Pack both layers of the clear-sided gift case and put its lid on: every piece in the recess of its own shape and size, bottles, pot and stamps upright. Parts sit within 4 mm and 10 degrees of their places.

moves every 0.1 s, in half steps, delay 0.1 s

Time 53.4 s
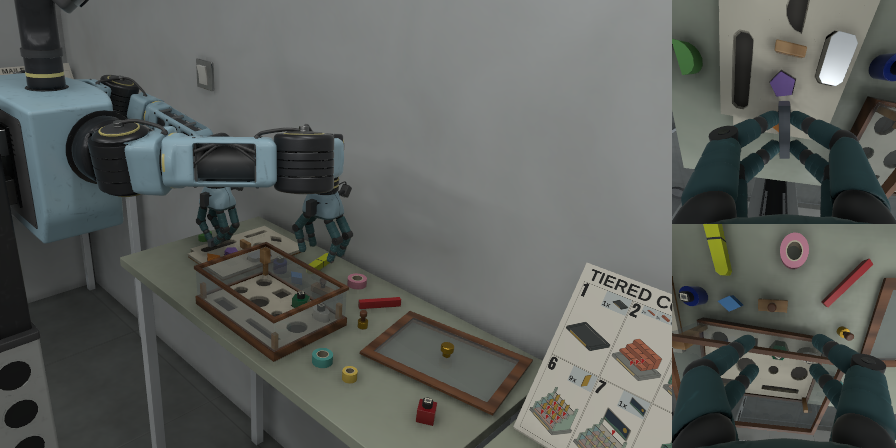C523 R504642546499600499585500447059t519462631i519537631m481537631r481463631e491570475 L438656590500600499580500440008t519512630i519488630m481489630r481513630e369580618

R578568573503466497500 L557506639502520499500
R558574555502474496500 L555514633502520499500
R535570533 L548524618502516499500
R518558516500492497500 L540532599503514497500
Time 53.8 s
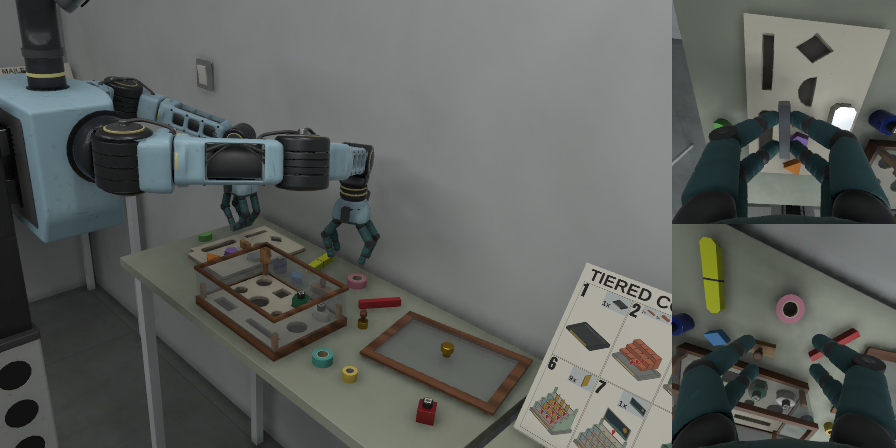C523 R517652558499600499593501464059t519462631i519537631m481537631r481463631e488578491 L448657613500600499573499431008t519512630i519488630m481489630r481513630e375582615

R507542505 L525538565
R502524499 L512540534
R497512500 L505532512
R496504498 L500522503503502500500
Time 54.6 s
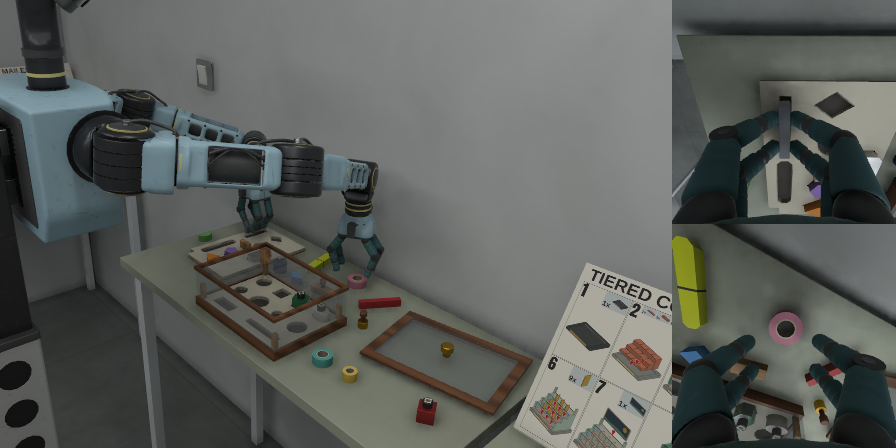C523 R519660560500600500594500466059t519462631i519537631m481537631r481463631e487581494 L453665625500600500569500427008t519512630i519488630m481489630r481513630e381587609

hold
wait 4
L497496497
hold
hold
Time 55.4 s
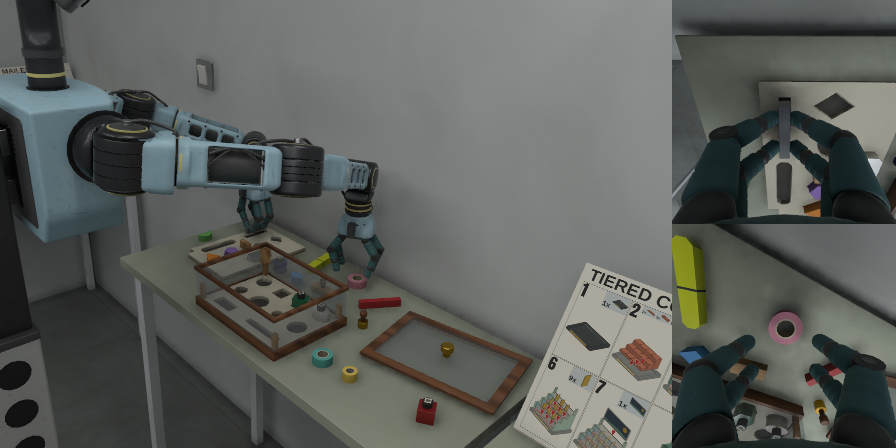C523 R519660560500600500594500466059t519462631i519537631m481537631r481463631e487581494 L453665624500600500569500427008t519512630i519488630m481489630r481513630e381587609

L496498498
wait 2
R502510499 L497502500
R504522499 L497506500499502498500
R504534499 L497510500
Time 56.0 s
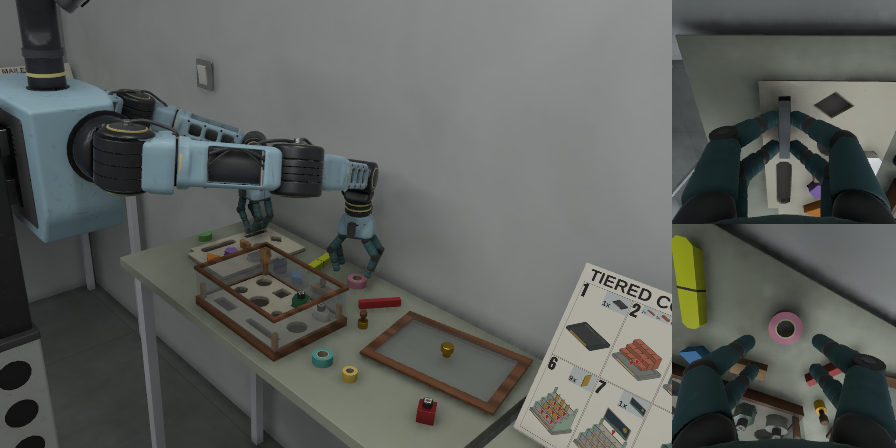C523 R519660560500600500594500466059t519462631i519537631m481537631r481463631e486582494 L453665624500600500569500427008t519512630i519488630m481489630r481513630e381587609

R502538499 L497512500
R499536498 L496512498
R496532498t500505500i500495500m500495500r500505500 L496510498
R496524498 L496508498m500506498r500492497
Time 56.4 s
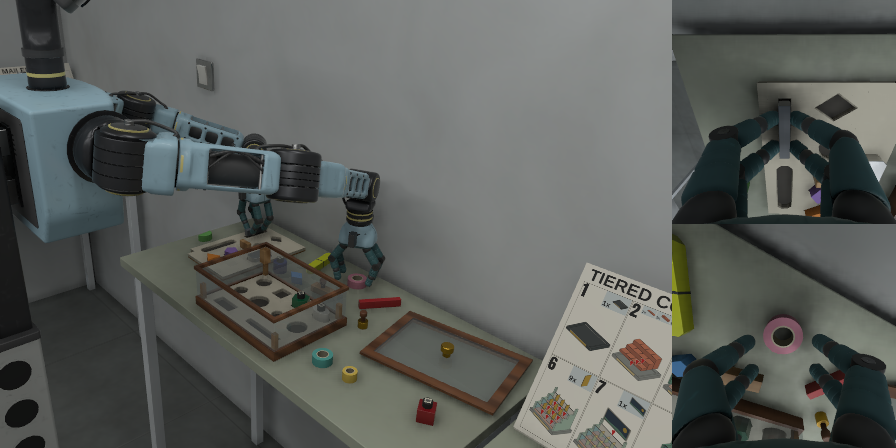C523 R520667560500600500594500466058t519463631i519537631m481537631r481463631e485585497 L453667625500600499568499427008t519512630i519488630m481489630r481513630e381588609

R497516500t500505500i500495500m500495500r500505500 Lt500496499i500506498m500504499r500494498
R499508498t500505500i500495500m500495500r500505500 Lt500499499i500502499m500502499r500498499
Rt500505500i500495500m500495500r500505500 Lt500501500i500499500m500499500r500501500
Rt500503499i500495499 Lt500503500i500497500m500498500r500503500
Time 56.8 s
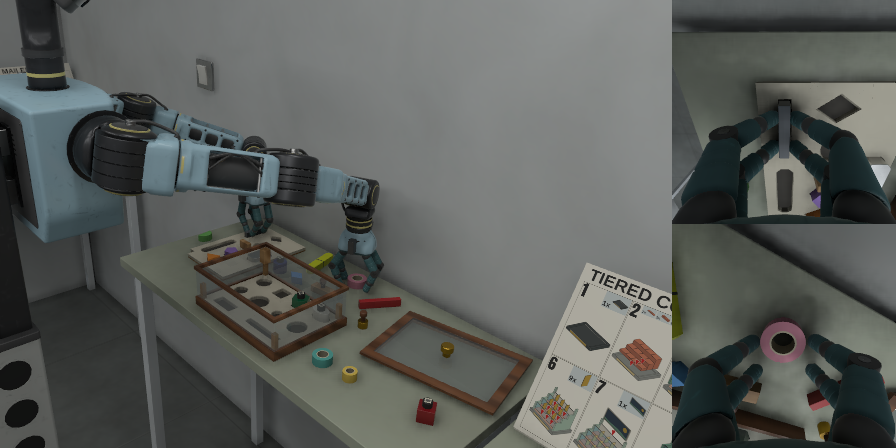C523 R520670560500600500594500466046t519469631i519531631m481531631r481469631e484587498 L453668625500600500568499427009t519513630i519488630m481488630r481513630e381589609

Rt500506499i500490498m500490498r500509498
Rt500506499i500489498m500490498r500510498
Rt500507499i500489498m500491498r500509498 Lt500501500i500498500m500498500r500501500
Lt500501500i500498500m500497500r500501500
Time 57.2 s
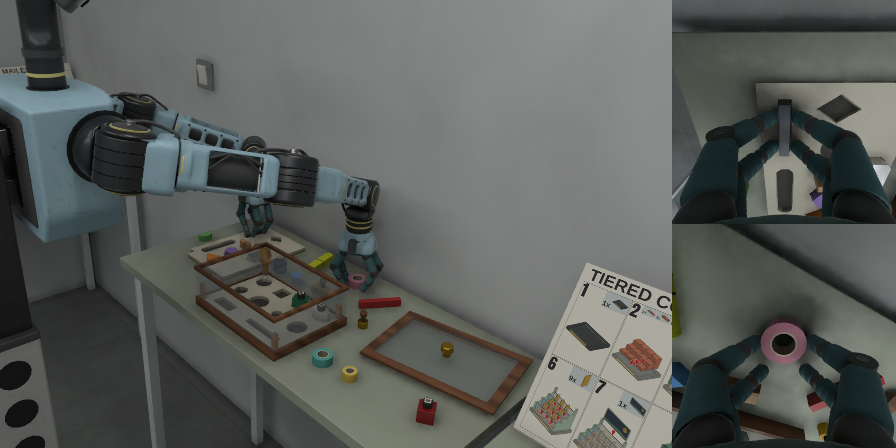C523 R520670560500600500594500466041t519471631i519529631m481522630r481478630e484587497 L453668625500600500568499427014t519515630i519485630m481486630r481516630e381589609

Rt500505500i500492499m500500501r500500501 Lt500506501i500494501m500493501r500506501
Rt500504500i500494499m500504501r500496501 L496496498
Rt500503500i500495499m500505501r500495501 L496494498
R496494498i500496500m500505501r500495501 L497492500
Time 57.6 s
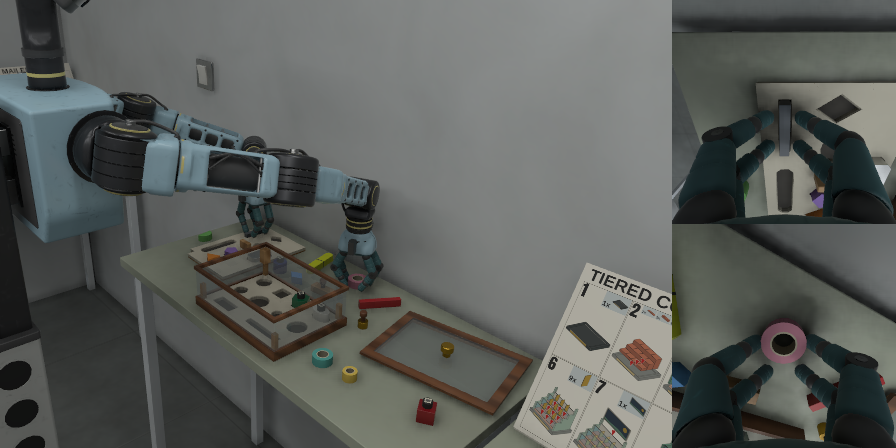C523 R520670560500600500594500466042t519471631i519529631m481521630r481478630e484587497 L453668625500600500568499427024t519520631i519480631m481480631r481520631e381589609

R496486498t500502500i500497500 L499486498
R496466498m500503501r500497501 L499468498i500499500m500499500
R497448500i500497499 L497446497
R497438500m500502500r500498500 L496434498
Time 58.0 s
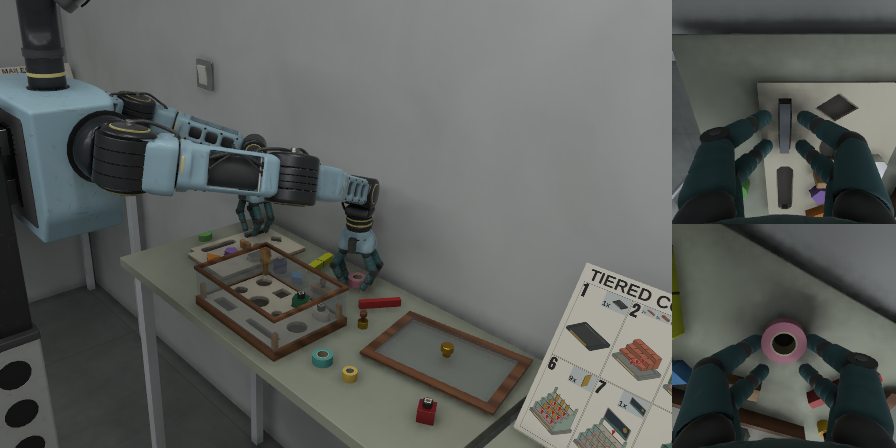C523 R520667560500600500594500466043t519471631i519530632m481525631r481474631e485584496 L453665625501600500568499427026t519521631i519479631m481479631r481521631e380586610

R497440497t500501500 L496434498
R497456497 L496452498
R499472498 L497470500
Rt500503499i500496500m500499500r500501500 L497486500
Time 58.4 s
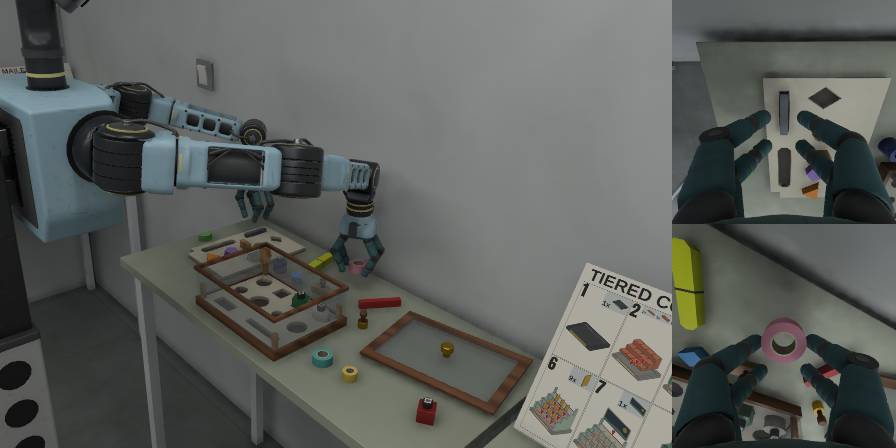C523 R520658560500600500594499466043t519471632i519529631m481527631r481473631e487581494 L453656625501600500568499427027t519521631i519479631m481479631r481521631e378582612

R497494500t500504499i500495500m500498500r500502500
Rm500497499r500503499
R496496498i500495499
Rt500502500m500500499r500501500
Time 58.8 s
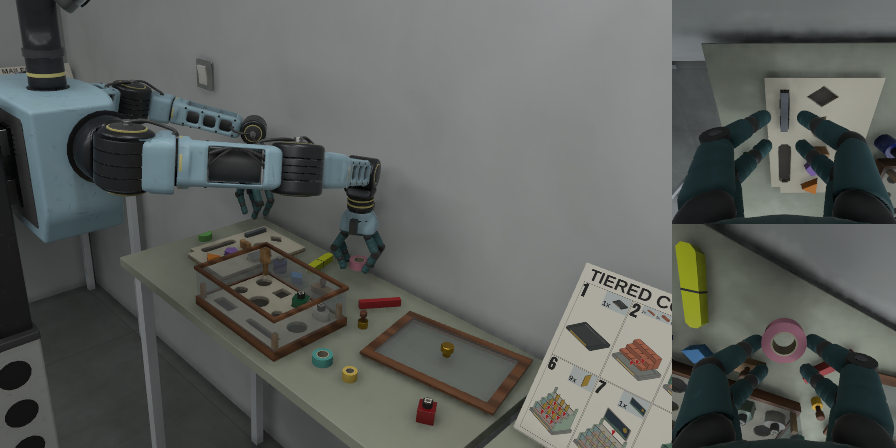C523 R520657560500600500594500466042t519471631i519530632m481525630r481475630e487580494 L453655625500600500568499427027t519521631i519479631m481479631r481521631e378582612

Ri500496499m500501500r500499500
Rm500502501r500498501
Ri500497500
R497488500t500502500i500498500m500502501 L489494496500502500500t500505500i500496500m500495500r500505500
R496468498r500499500e501482502 L471486490500504500500
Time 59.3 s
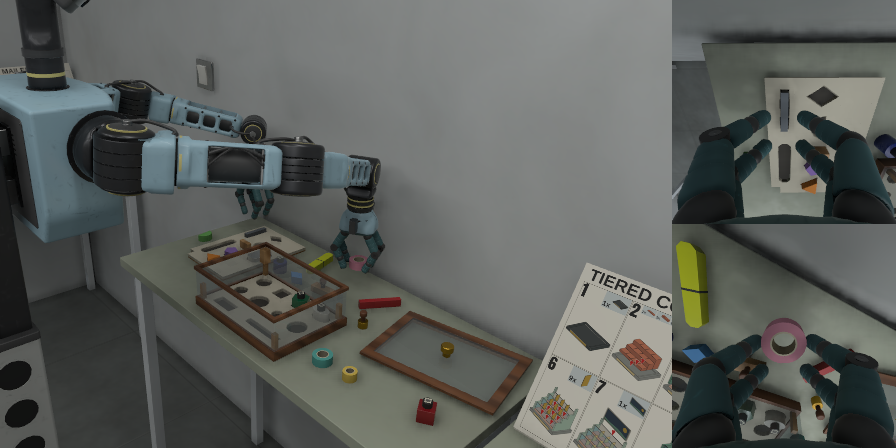C523 R520657560500600500594500466043t519471631i519530631m481526631r481474631e487580494 L453655625500600500568499427027t519521631i519478631m481478631r481521631e378582613

R495442497500498500500e505470493 L446482485500506500500
R489420493500496500500r500499500e508460481 L418484479500508500500t500501500
R468412483500488500500e514452460 L392492472500510500500
R435416462500474500500 L372502468500512500500e388486543
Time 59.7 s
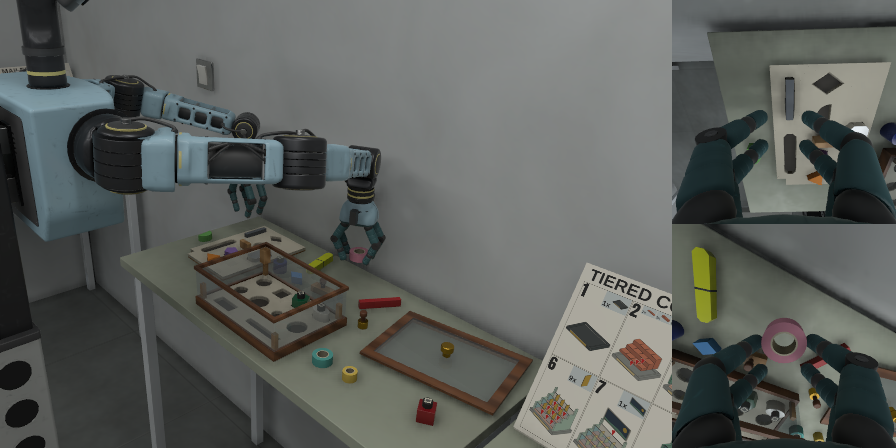C523 R519648559500600500594500467043t519471632i519530632m481527631r481473631e488574490 L444652622501600500566500424035t519526631i519475631m481474631r481526631e366579619

R403434442500460500500 L367512464498514501500e390488533
R378456427500450500500 L376522465498514501500
R367480420500446503500 L398530470500512503500
R363498418500444503500 L428534479
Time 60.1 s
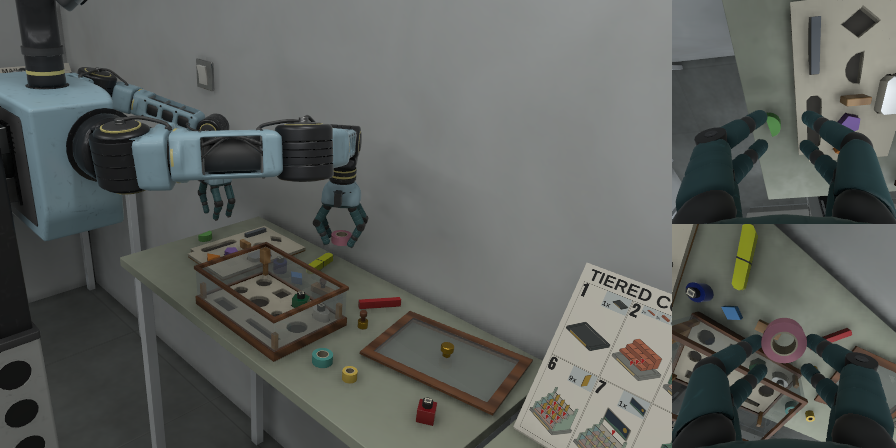C523 R504638551502600501599498489043t519471632i519530632m481527631r481473631e491567474 L424654617501600501559500420035t519526631i519475631m481474631r481526631e348577624

R364514420498442504500 L457532489
R366528421497442503500t500501499 L479524494498502501500
R372548426497446503500 L489514496
R385570432498452501500
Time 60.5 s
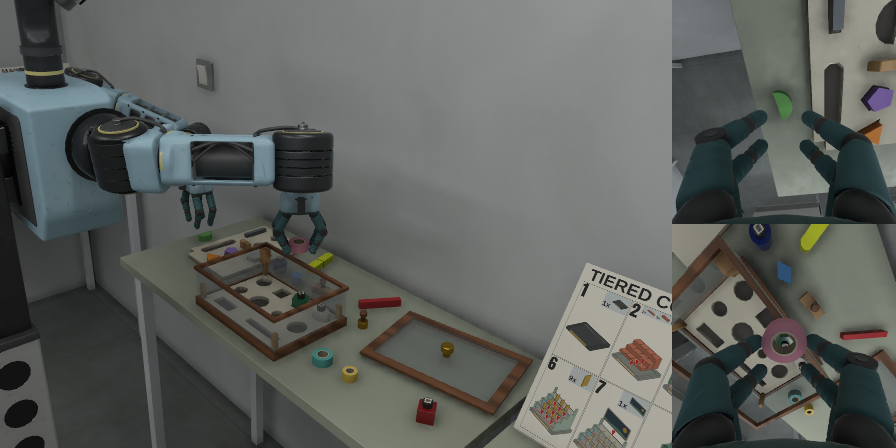C523 R482640538501600501598499521043t519471631i519530632m481527631r481473631e491569463 L417659615500600500558500418035t519526631i519475631m481474631r481526631e344579624

R410588447500464503500t500503500i500495499m500498500r500502500
R444598466500478503500t500505499i500492498m500495499r500505499
R472590484t500506499i500491498m500494498r500506499
R491574495t500504499i500493499m500497499r500503499e501526523
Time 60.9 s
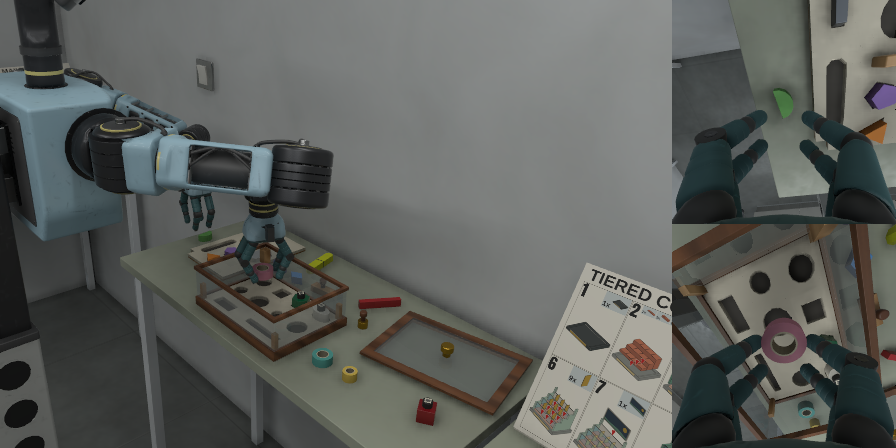C523 R468654530501600500592499539042t519471631i519529631m481524631r481475630e490575462 L416660615500600500557500418035t519526631i519475631m481474631r481526631e344579624

R496552498t500503500i500495499m500501500r500499500e501516517
R497530497e500508513
R499514498t500502500i500496500m500503501r500497501
Ri500497500r500497501
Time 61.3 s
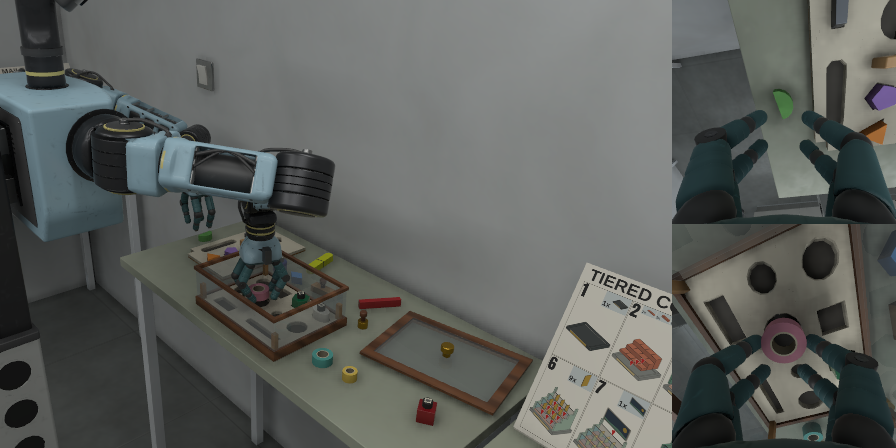C523 R468663530500600500592500540042t519471631i519529631m481524630r481476630e491577464 L416660615500600500557500418035t519526631i519475631m481474631r481526631e344579624

R499502498m500502501
Ri500497499m500502500r500498500
Rt500502500
hold
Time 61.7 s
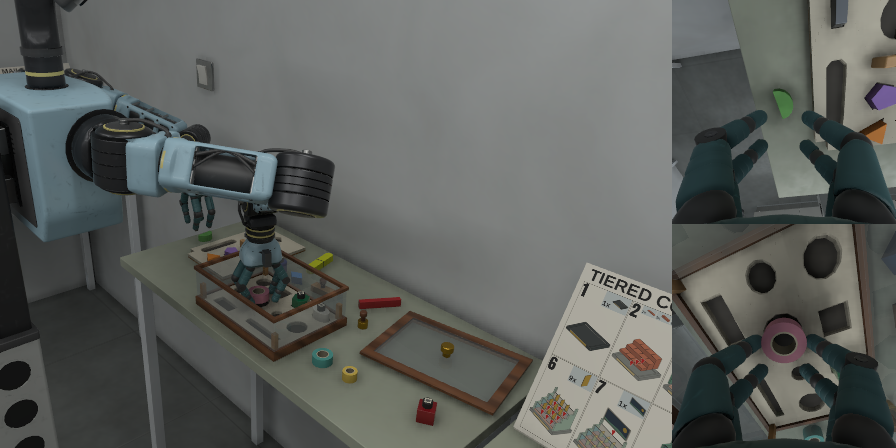C523 R468664530500600500592500540043t519471631i519530631m481526631r481473631e491577464 L416660615500600500557500418035t519526631i519475631m481474631r481526631e344579624

Rt500501500m500501500
Rt500502500
Ri500496500m500499500r500501500 L497500500
R497500500t500503499 L499512498500502500500
R497504500 L500524500500506500500
